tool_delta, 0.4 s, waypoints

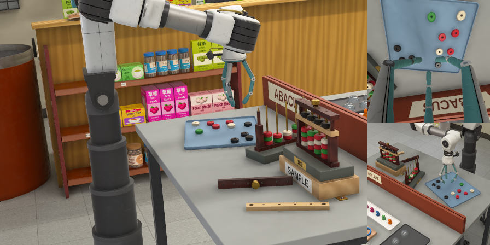R 143 508 1986, 0 100 -1, 44 1 90, 42, tips 0 -27 199, 24 14 200, -24 14 199. Base. Camera 1468, -2 28 96, 100 8 0

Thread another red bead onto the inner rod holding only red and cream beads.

R560571576499500507500t500500500i500500500m500500500 B500500500
